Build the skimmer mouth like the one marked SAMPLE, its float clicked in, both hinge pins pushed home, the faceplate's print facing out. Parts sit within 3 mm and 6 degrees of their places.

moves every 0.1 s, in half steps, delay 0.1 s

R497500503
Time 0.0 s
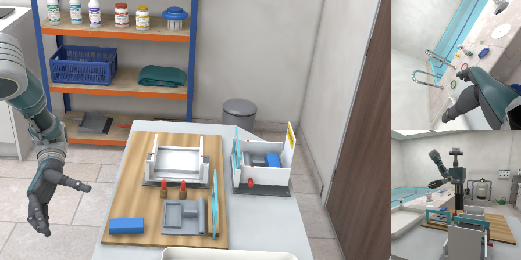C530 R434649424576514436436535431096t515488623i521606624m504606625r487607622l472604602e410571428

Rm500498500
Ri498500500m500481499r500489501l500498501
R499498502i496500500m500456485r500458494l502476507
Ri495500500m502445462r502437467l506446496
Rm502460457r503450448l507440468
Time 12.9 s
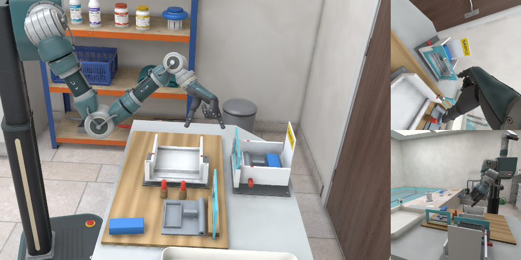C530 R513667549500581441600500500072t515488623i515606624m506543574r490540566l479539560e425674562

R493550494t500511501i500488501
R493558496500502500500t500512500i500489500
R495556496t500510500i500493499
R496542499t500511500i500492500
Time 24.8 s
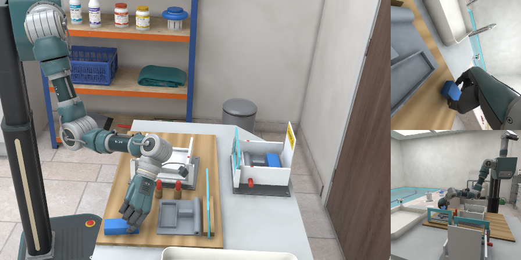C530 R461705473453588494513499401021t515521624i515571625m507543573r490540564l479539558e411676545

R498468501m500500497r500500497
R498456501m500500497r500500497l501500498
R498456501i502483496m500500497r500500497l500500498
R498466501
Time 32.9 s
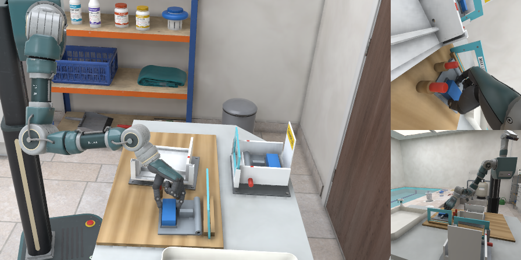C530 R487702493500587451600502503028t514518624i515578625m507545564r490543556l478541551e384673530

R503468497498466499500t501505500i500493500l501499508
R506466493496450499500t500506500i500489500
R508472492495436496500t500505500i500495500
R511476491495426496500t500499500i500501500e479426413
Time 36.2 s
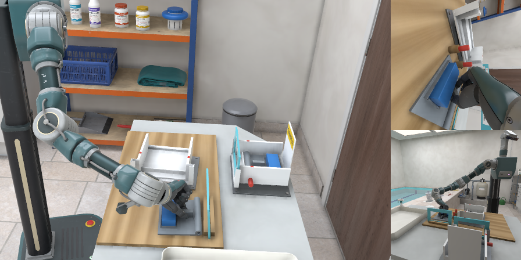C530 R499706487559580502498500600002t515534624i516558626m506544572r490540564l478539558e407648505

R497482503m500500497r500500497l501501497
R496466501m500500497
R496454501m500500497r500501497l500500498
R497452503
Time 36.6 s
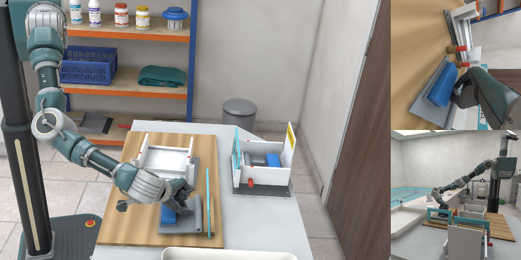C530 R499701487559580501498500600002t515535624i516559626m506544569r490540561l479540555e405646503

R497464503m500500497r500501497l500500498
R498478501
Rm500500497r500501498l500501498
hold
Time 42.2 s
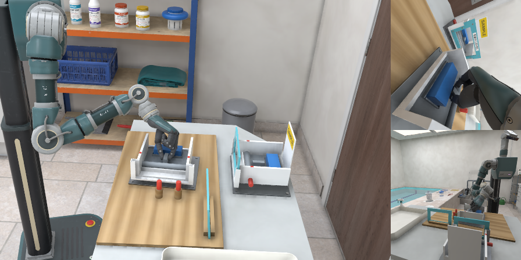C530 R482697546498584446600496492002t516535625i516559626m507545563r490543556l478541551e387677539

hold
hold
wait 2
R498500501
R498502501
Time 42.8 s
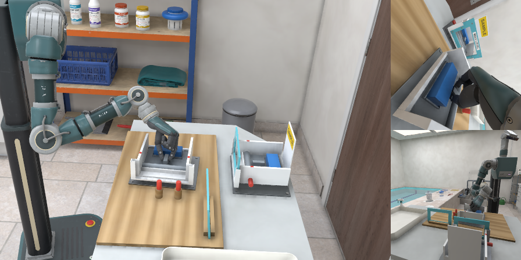C530 R482698546499586448600496492002t515535624i516559626m507545563r490543556l478541551e386677538

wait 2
Rt501508498i502490497
R498500501t500503499i500497499
R498498501t500499500i500501500
R498496501t500499500
R498494501t500498500i500502500
R498488501t500498500i499502500
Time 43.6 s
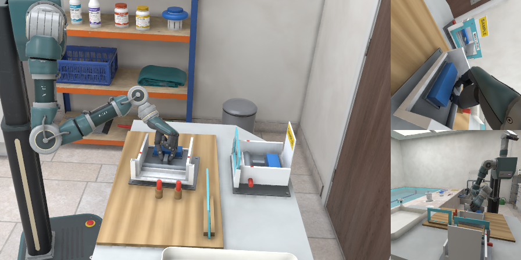C530 R482697546499586448600496491005t515533625i516561626m507545563r490543556l478541551e386677538

R498478501t500495500i499505500m500500502r500499501l500499501
R498466501t500494500i499506500r500499502l501498503
R498452499504502501500m500499507r500498506l501498505
R498444493508502500500t501500500i500500499m500497506r500499504e522494490
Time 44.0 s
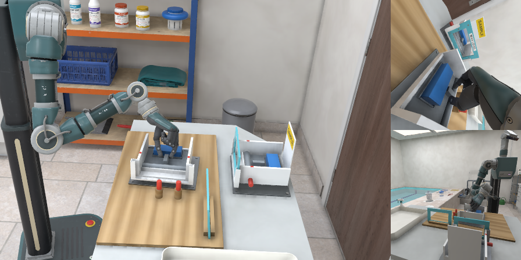C530 R482691546498586449600497491014t515527625i515567626m507545566r490541559l479539554e389677538

R495448480521506498500t500496500i500504500m500499506e512494487
R493462465535510495500i500503500m499500505r500500502l500500502
R493478450550516493500i500503500
R492492440561518490500m500500502r500500502l500500502
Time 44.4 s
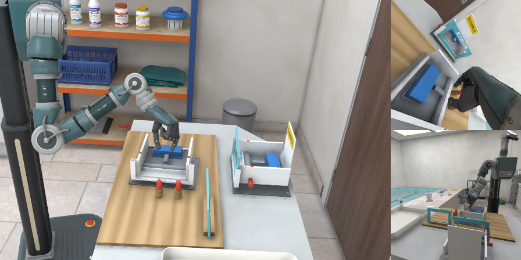C530 R481683540498596471599497483018t515524625i515570626m506543573r490541562l478539557e389677537

R489500435566520486500m500500501r500500502
R488502432567520484500l501500502
R488504432568520482500r500500502
R488506432568520480500
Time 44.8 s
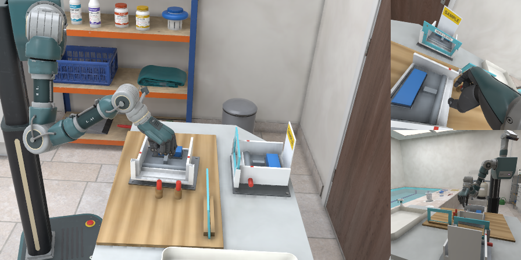C530 R480684529506599512595498470018t514523625i515570626m506543574r490541564l479539559e384678539

R487508434567520475500
R487508436564520472500r500499501
R487514442557518475500
R489520451548516476500
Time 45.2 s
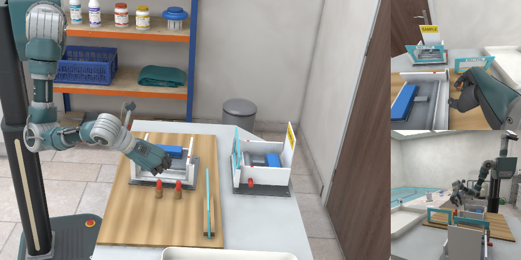C530 R478685515529577557589500455018t514523625i515570626m506543574r490540566l479539560e382679545

R493524467536512483500
R495526480522508488500
R498522493510504494500
R498516499
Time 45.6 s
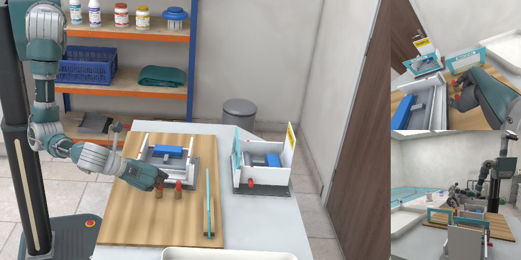C530 R478689510539562568586501449018t514523625i515570626m506543574r490540566l479539560e383680547

R499506502500500500500
hold
hold
hold
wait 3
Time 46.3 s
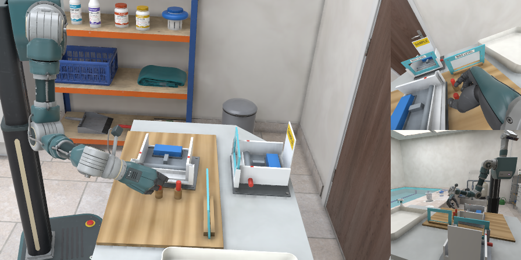C530 R478691510539562568586501449018t514523625i515570626m506543574r490540566l479539560e383680548

R499498502
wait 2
R499502502
R499508502t500502500i500499500e507502504
R498516501t501506499i501494499r500500499l500500499
R498520501t500502500i500497500r499500500l499500500
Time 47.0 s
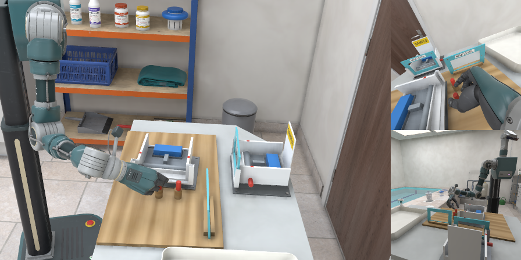C530 R478692510539562568586501449016t515525624i515569625m506543574r490540566l479539559e384681548

R499522502t500504499i500496499l500500499
R499522502t500501500i499499500l500500501
R499516502t500504500i500496500
R499510502
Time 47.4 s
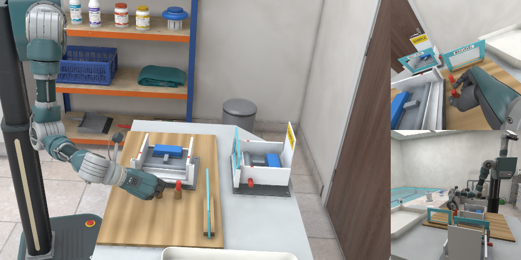C530 R478697510539561568586501449011t515528624i515566625m506543574r490540566l478539560e384681549

Rt500504500i500496500
Rt500504500i500496500
Rt500504500i500496500
Rt500504500i501495500
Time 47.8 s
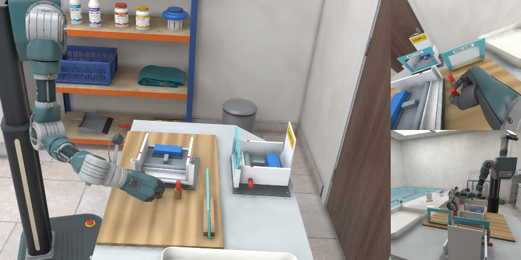C530 R478698510539561568586501449005t515532624i515562625m506543574r490540566l478539560e384681549

Rt500502499i500497499l501500499
Rt501506498i501494498m500501499r500501498l501500498
Rt501511496i502490496m500500497r501500497l501500497
R498496501
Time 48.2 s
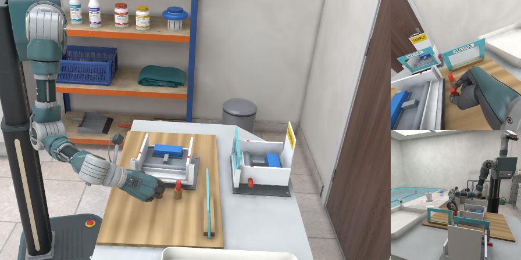C530 R478698510539562568586501449003t515533624i516560625m506544573r490540564l479539558e384681549

R498490501t501511497i501490497m500500497r500500497l501500497
R498480501m500500497r500500497
R498470501m500500497r500500497l500500498
R499460502m500500497r500500497l500500498
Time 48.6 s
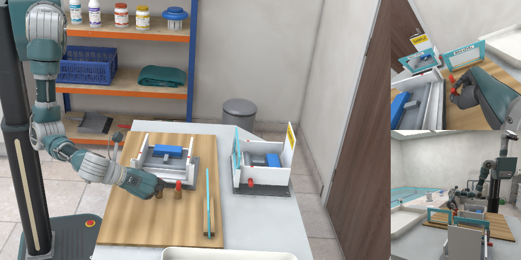C530 R478695510539562568586501449003t515534624i516560625m506544569r490540561l479539555e384681549

R499458502
R498464501m500500497r500501497l500501498
R498476501
R498486501m500500497l500501498
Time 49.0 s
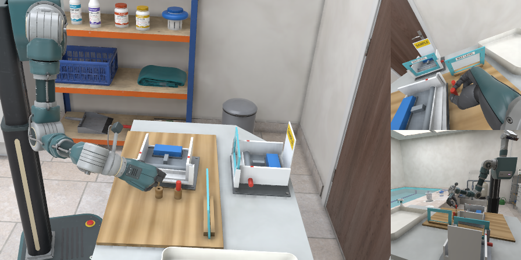C530 R478687510539562568586501449003t515534624i516560625m506544566r491541558l479540553e384680547

Rr499501499l500501499
hold
R499500502i502489496m500501499r499501499l500501499
hold
hold
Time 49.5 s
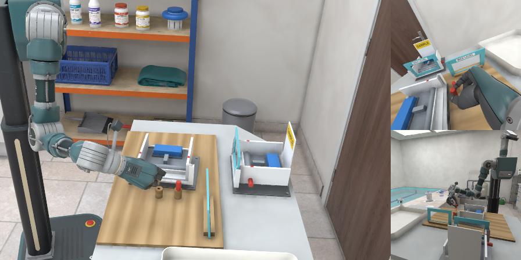C530 R478687510539562568586501449003t515534624i516560625m506544564r490541557l478541551e384680547

R496496505495496503500r500502499
R493494509491488504500
R488490513484478506500
R485486517479468509500
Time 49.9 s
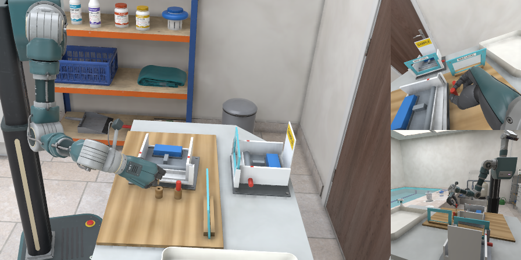C530 R477686510536564568588501452003t515534624i516560625m506545563r490543556l478541551e383680545

R479482521472460511500
R476480526466454509500e496478447
R475480530463452506500e497478453
R475482530463450504500
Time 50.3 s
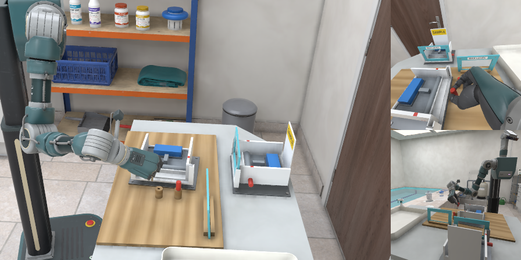C530 R473684514514578561597500478003t515534624i516560625m506545563r490543556l478541551e382676536

R475482530464450502500
R473482530463452498500
R470482531464452494500
R470484531465452492500
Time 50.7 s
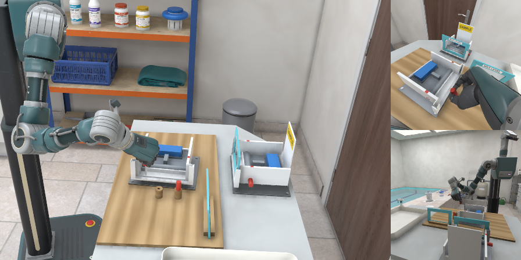C530 R467681519495592539599500513003t515534624i516560625m506545563r490543556l478541551e379671527

R470484531466452488500
R470486531467452484500
R468486531469452483500
R467488530471452479500
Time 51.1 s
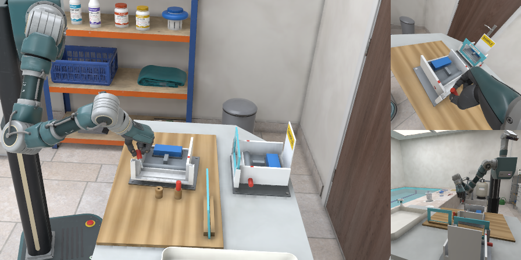C530 R461678524494599512589500546003t515534624i516560625m506545563r490543556l478541551e374668523

R465492529473452478500
R465496529474452474500e456498515
R465500528477450473500e453500520
R465504528479450471500
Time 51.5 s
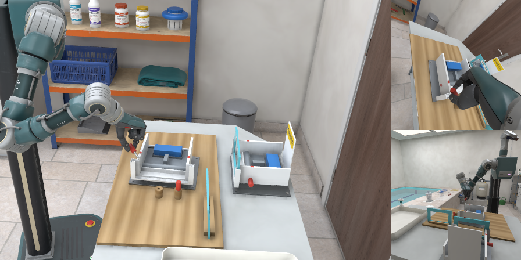C530 R455676529509599492568500574003t515534624i516560625m506545563r490543556l478541551e366666523

R466508526482452470500
R466516526484452468500
R466532524486454467500
R469548522490456468500
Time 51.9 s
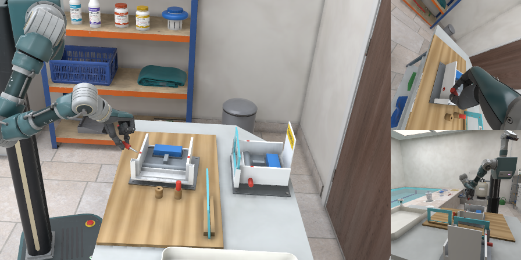C530 R448678534534593487538499593003t515534624i516560625m506545563r490543556l478541551e354666529

R474564518493462473500t502511497i501490497
R479576515496468478500e452480522
R487574511496478484500e459470497
R492562506499486489500e473472484
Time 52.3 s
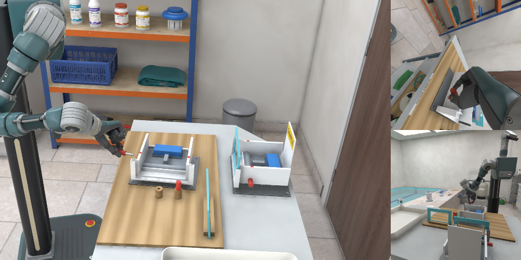C530 R443692539556583495509500600003t516534624i516560625m506545563r490543556l478541551e340662537

R497540503e488486490
R499524502
hold
R501502502
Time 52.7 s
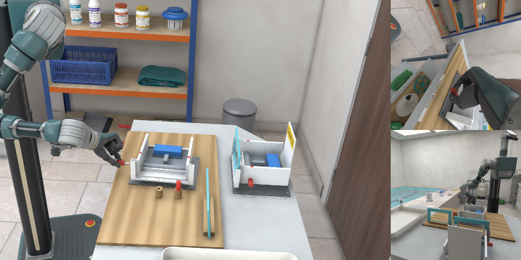C530 R442699539559581498505499600003t516534624i516560625m506545563r490543556l478541551e338660536

hold
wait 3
R503500503
hold
hold
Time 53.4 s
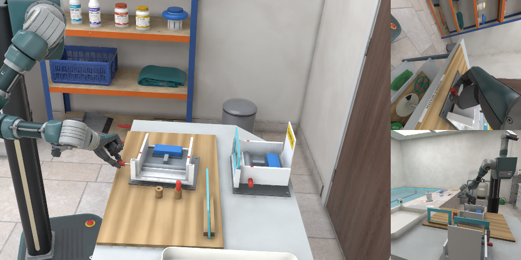C530 R443700539559581498505499600003t516534624i516560625m506545563r490543556l478541551e339660536

hold
R506500502498498499500
R512502501
R518502501
R521500500500498500500
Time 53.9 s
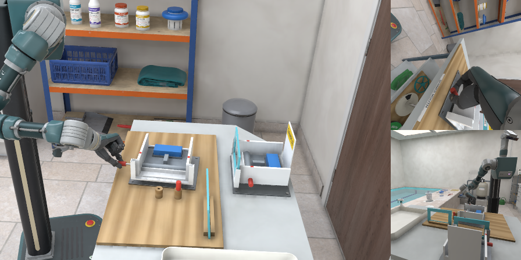C530 R444700539559580497504500600003t516534624i516560625m506545563r490543556l478541551e340661536

R521500500
R518500501
R512500501
R508498502
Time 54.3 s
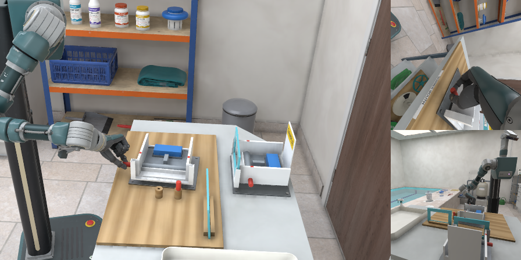C530 R448700539559580498503500600003t516534624i516560625m506545563r490543556l478541551e344662533

hold
R503500503
R501500502
hold
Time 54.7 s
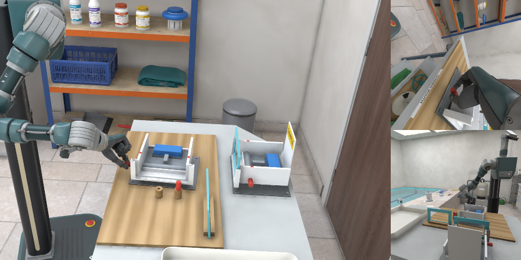C530 R449700539559580498503500600003t516534624i516560625m506545563r490543556l478541551e345663533

hold
R504500501
R510500501
R518500501
R525500501
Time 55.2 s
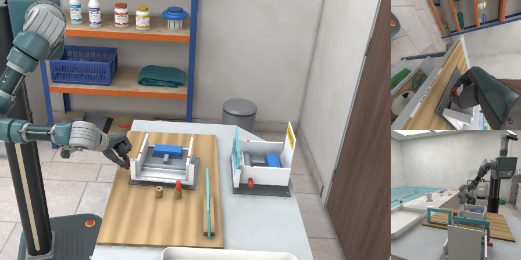C530 R450700538559580498503500600003t516534624i516560625m506545563r490543556l478541551e345663533

R525500499
R521500500
R514498502
R510498503
